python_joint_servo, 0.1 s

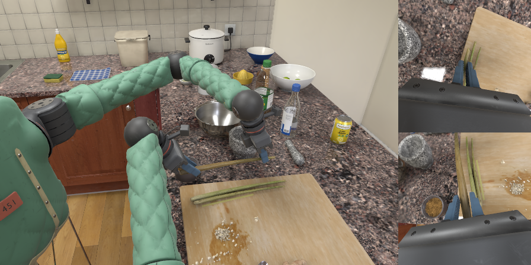R joints 81 8 -75 126 -132 97 74, 549 241 144, 56 37 -74, 55 -84 0, 24. L joints 101 62 -92 116 -103 91 80, 749 361 132, 31 16 -94, 45 -89 0, 8. Torso joints 600. Camera 732 -424 712, -20 82 -54, 97 24 -1
right.servo_j([1.415, 0.145, -1.315, 2.203, -2.304, 1.700, 1.300])
right.gripper.move(0.024)
left.servo_j([1.754, 1.084, -1.604, 2.022, -1.795, 1.590, 1.396])
left.gripper.move(0.008)
torso.move(0.600)

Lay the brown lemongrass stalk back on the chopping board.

right.servo_j([1.415, 0.144, -1.315, 2.202, -2.303, 1.701, 1.300])
right.gripper.move(0.034)
left.servo_j([1.755, 1.084, -1.604, 2.021, -1.793, 1.590, 1.395])
left.gripper.move(0.006)
